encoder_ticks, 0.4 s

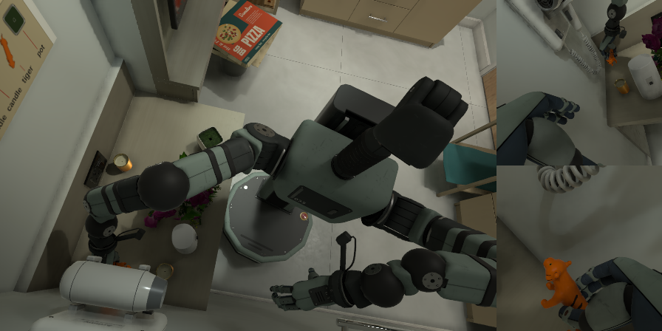R joints 128 19 -43 95 -50 -1 -33, 504 -432 114, 0 0 -100, 97 23 0, 15, tips 13 27 104, 18 56 105, 3 54 105, -11 53 102. L joints 157 33 70 129 39 -23 -11, 339 -2 357, -11 -13 -99, -77 64 0, 81, tips 13 10 103, 18 -89 104, 3 -89 105, -11 -90 102. Torso joints 681. Base. Camera 391 -196 1007, -37 -2 -93, -42 90 14
3500,2264,1558,3127,1479,2040,1672,15,13,27,104,18,56,105,3,54,105,-11,53,102,3835,2421,2846,3514,2489,1791,1927,81,13,10,103,18,-89,104,3,-89,105,-11,-90,102,681,0,0,2048

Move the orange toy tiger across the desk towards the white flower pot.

3657,2235,1404,3251,1413,1971,1627,1,13,35,102,18,50,104,3,51,104,-10,51,101,3835,2421,2846,3512,2489,1790,1926,81,13,10,103,18,-89,104,3,-89,105,-11,-90,102,680,0,0,2048
